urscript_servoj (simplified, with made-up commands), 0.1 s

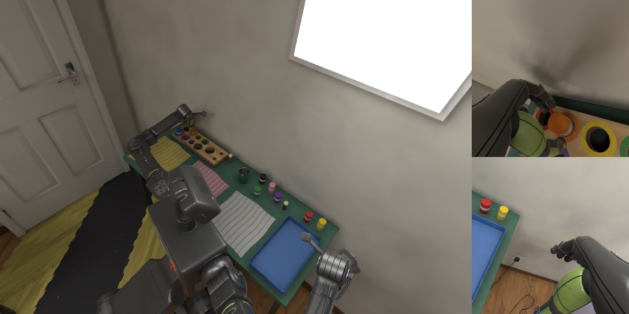R joints 31 119 2 118 114 -73 27, 337 -370 255, 0 0 -100, 100 0 0, 96, tips 15 -12 123, 21 106 124, 4 106 125, -13 107 122, -28 104 102. L joints 122 97 -108 88 -122 79 -130, 371 683 73, 1 0 -100, -51 -86 0, 47, tips 15 -16 124, 24 -78 125, 6 -78 125, -10 -40 66, -21 -39 59. Torso joints 236. Base. Camera -120 -431 1076, 42 55 -72, 83 -56 5
right: servoj([0.5372, 2.0714, 0.0368, 2.0644, 1.9851, -1.2733, 0.4683])
right: rq_move(0)
right: set_thumb([0.015, -0.012, 0.123])
right: set_index([0.021, 0.106, 0.124])
right: set_middle([0.004, 0.106, 0.125])
right: set_ring([-0.013, 0.107, 0.122])
right: set_little([-0.028, 0.104, 0.102])
left: servoj([2.1278, 1.6938, -1.8778, 1.5365, -2.1379, 1.3836, -2.2769])
left: rq_move(129)
left: set_thumb([0.015, -0.016, 0.124])
left: set_index([0.024, -0.078, 0.125])
left: set_middle([0.006, -0.078, 0.125])
left: set_ring([-0.010, -0.040, 0.066])
left: set_little([-0.021, -0.039, 0.059])
set_torso([0.236])
set_base([0.000, 0.000, 0.0000])

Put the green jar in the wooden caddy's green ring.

left: servoj([2.1436, 1.6726, -1.8197, 1.5282, -2.1320, 1.4533, -2.3059])
set_base([0.000, 0.000, -0.0003])
